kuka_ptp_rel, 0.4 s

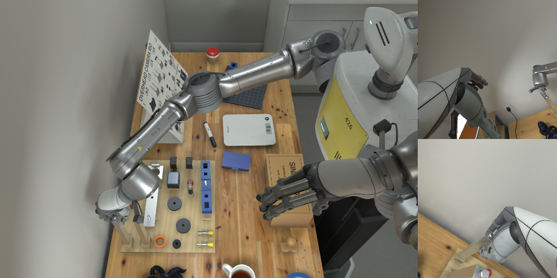R joints 78 14 -59 51 -141 74 -118, 782 62 217, 0 0 -100, 98 -17 0, 11, tips 15 31 134, 17 68 136, 7 47 80, -11 44 72. L joints 69 107 -2 132 -86 87 -123, 384 290 658, 49 3 -87, -87 -1 -49, 104, tips 9 10 133, 25 -112 135, 6 -113 135, -11 -113 131. Torso joints 919. Base. Camera 571 541 1229, -9 -58 -81, -99 16 0

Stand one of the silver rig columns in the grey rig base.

R: PTP_REL {A1 -0.04, A2 0.04, A3 -0.03, A4 0.13, A5 -0.01, A6 0.04, A7 0.07}
R: GRIP(1.0)
R: SET_thumb({thumb_x 0.9, thumb_y 5.2, thumb_z 0.0})
R: SET_index({index_x 1.1, index_y -7.0, index_z 0.2})
